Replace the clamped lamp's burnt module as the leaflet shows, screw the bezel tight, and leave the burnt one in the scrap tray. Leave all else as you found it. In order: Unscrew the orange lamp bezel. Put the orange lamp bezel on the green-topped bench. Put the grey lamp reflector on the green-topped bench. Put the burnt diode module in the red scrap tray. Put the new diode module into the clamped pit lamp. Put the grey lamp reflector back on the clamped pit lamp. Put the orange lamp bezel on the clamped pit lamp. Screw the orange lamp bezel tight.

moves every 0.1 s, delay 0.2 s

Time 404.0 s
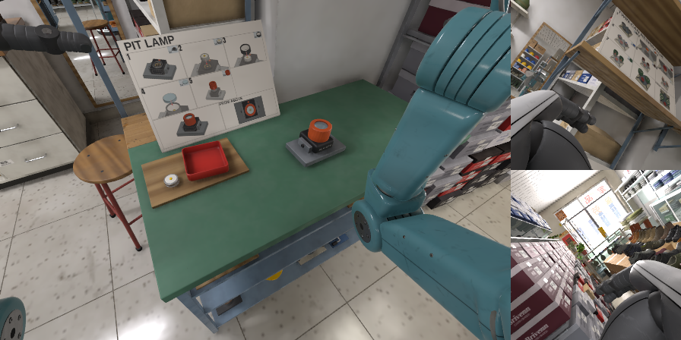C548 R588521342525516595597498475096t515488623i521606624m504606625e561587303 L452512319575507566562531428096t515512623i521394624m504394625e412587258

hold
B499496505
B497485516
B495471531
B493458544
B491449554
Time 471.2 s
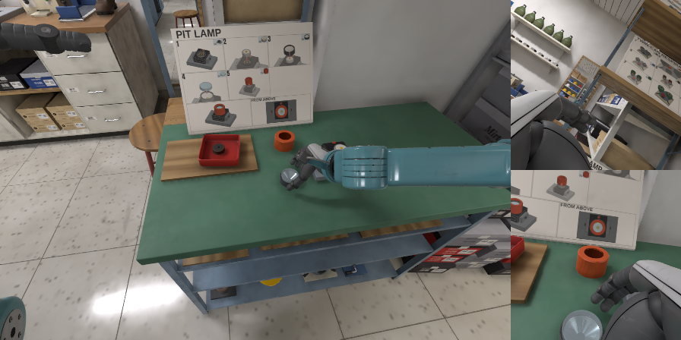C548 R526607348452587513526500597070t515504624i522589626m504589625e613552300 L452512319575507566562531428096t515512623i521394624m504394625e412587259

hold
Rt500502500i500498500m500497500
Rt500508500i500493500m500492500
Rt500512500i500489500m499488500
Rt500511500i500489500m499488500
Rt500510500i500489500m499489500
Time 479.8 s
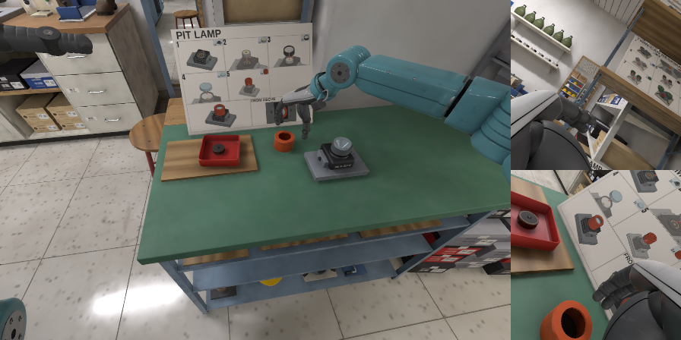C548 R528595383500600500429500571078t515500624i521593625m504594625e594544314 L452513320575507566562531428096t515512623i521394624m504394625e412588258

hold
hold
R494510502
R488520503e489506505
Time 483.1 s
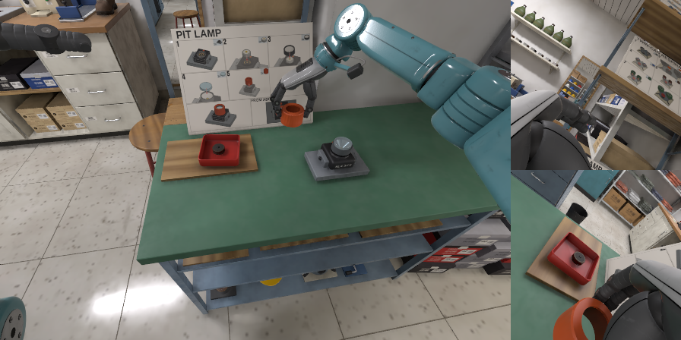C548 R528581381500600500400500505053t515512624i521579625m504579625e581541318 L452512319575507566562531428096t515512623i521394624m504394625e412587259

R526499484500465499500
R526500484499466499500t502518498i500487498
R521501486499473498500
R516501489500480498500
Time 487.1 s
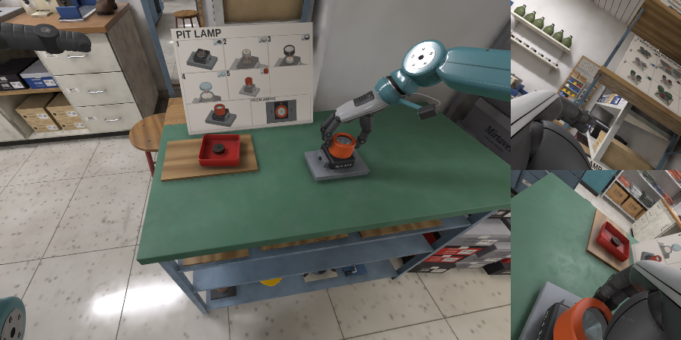C548 R559591362501600500405501532053t515512624i521580625m504579625e617530297 L452512319575506566561531428096t515512623i521394624m504394625e412587259

R501502499500538501500
R500502499500537500500e507503492 Le500500499
R500502499500537500500e503509497
R500501499500539500500t503519497i499486498e499508502
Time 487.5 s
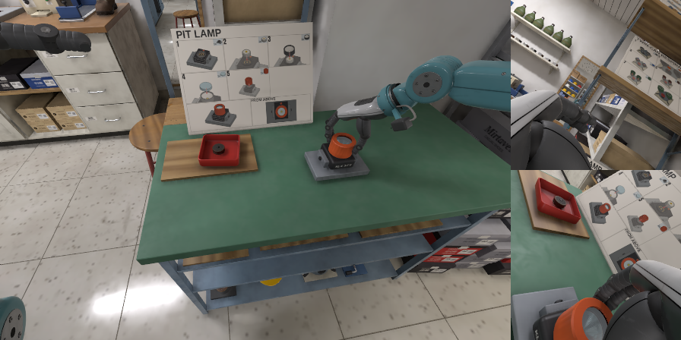C548 R559592362500600500433500574053t514512624i521580625m504579625e621528292 L452512319575506566562531428096t515512623i521394624m504394625e412587259

R500501499500543500500
R500501499500547500500
R500501499500551500500
R500501500500554500500e467492531
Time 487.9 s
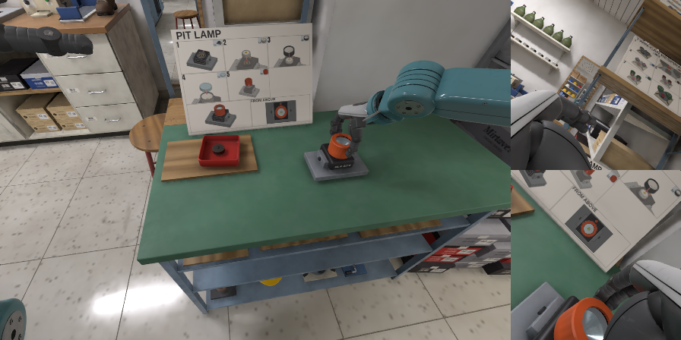C548 R559592362500600499495501600053t514512624i521580625m504579625e619531295 L452513320575507566562531428096t515512623i521394624m504394625e412588258

R499501500500555500500
R499501500500556499500
R499501500500556499500e457498528
R499501500500556499500
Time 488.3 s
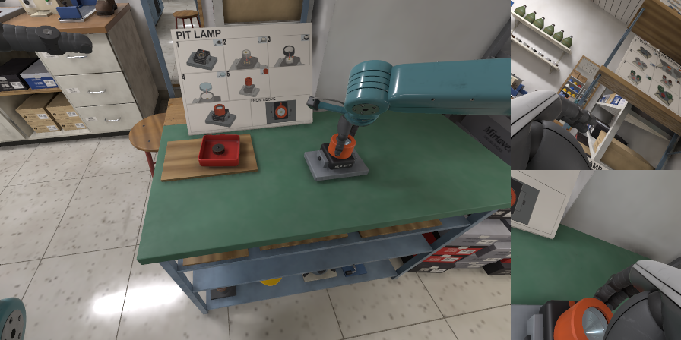C548 R559592362499600500568501573053t514512624i521580625m504579625e604528308 L452512319575507566562531428096t515512623i521394624m504394625e412587258

R499501500500555500500e458499520
R499501499499555500500t504520498i500485498e458493516
R499501500499555500500e459493513
R499501500500555500500t503519498e463499511
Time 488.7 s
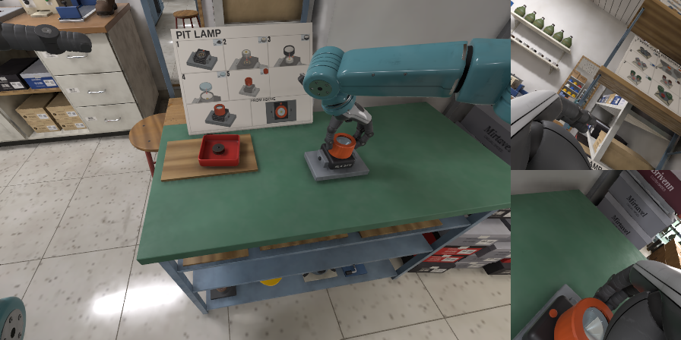C548 R559592362500600500600500501053t515512624i521580625m504579625e586527316 L452512319575507566562531428096t515512623i521394624m504394625e412587259

R499501500500541500500t501509500i499493500m500497500
R499501501500519500500t499500500i499500500m499500500
Rt500499500i500501500m500501500
Rt500498500i500501500m500502500
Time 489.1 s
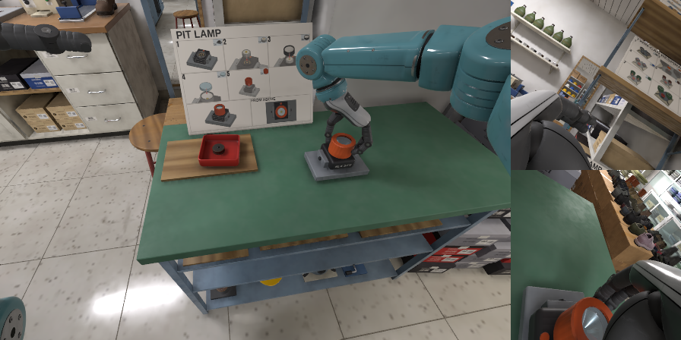C548 R559592362500600500585500448053t515512624i521581625m504580625e577527319 L452512319575507566562531428096t515512623i521394624m504394625e412587259

Rt500498500i500501500m501502500
Rt500496500i500503500m500503500
Rt500494500i500507500m500508500
Ri500507500m500506500
Rt500497500i500504500
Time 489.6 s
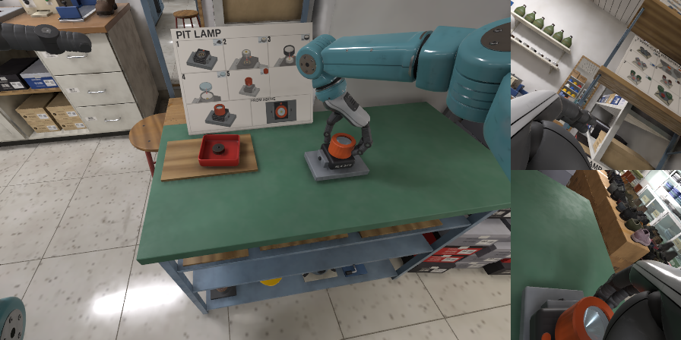C548 R559592362500600500585500447063t515507624i521585625m504585625e576528319 L452512319575507566562531428096t515512623i521394624m504394625e412587258

hold
R500500500500486500500i500499500e505491497
R500500500500464500500
R501499499500450500500
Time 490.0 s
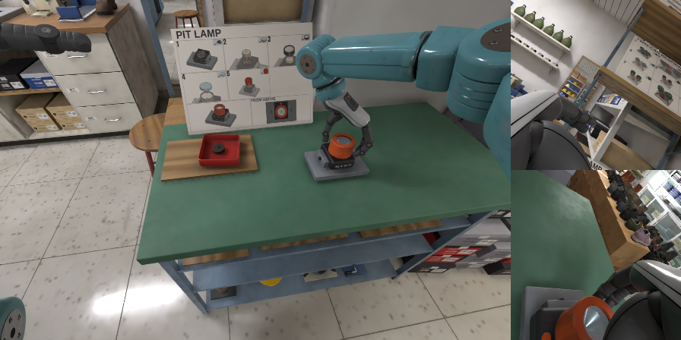C548 R559592362500600500589500454070t515504624i521590625m504589625e577526318 L452512319575507566562531428096t515512623i521394624m504394625e412587258

R501499500500446500500
R500500500500446500500e532487486
R499500500500446500500
R499500499500446500500e544503479
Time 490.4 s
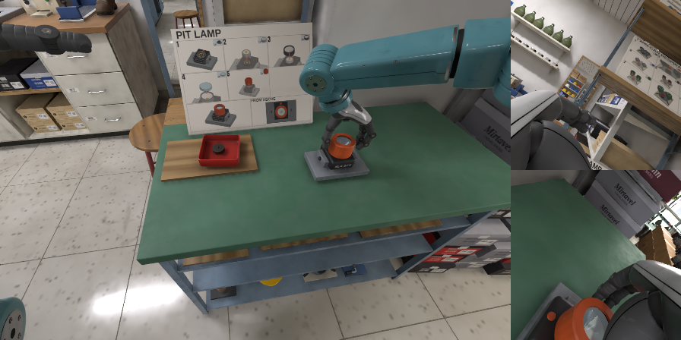C548 R559592362500600500598500519070t515504624i521589625m504589625e586522315 L452512319575507566561531428096t515512623i521394624m504394625e412587258

R500500499500446500500
R501500500500446501500e549517470
R501499500500446501500
R501500500500447500500
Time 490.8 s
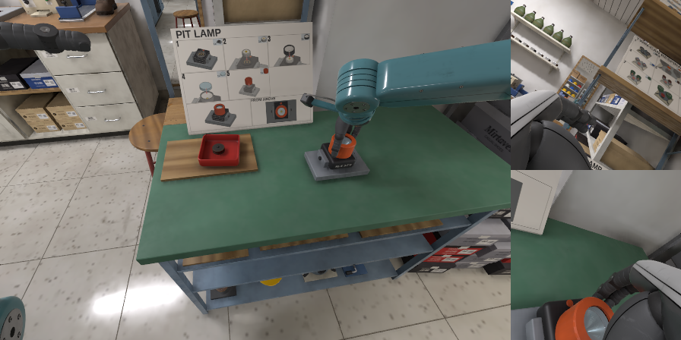C548 R558592362500600500546500589070t515504624i521589625m504589625e608524304 L452512319575507566561531428096t515512623i521394624m504394625e412587258

R500501500500449500500
R501500501500453501500
R502499501500458501500
R501500501499462501500
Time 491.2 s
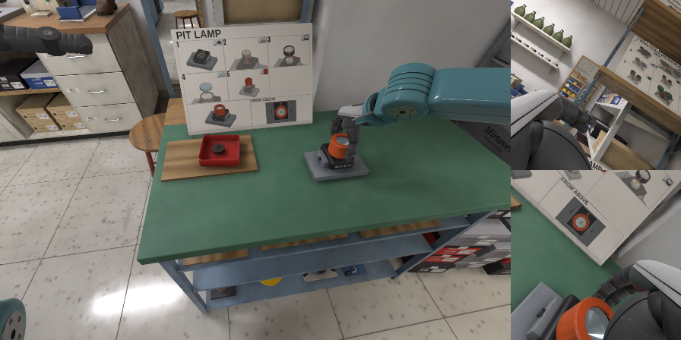C548 R558592362501600500472500596070t515504624i521589625m504589625e621529293 L452513320575507566561531428096t515512623i521394624m504394625e412588258

R501501501499463500500
R501500501500463500500
R500499501500462500500
R500500501500459500500
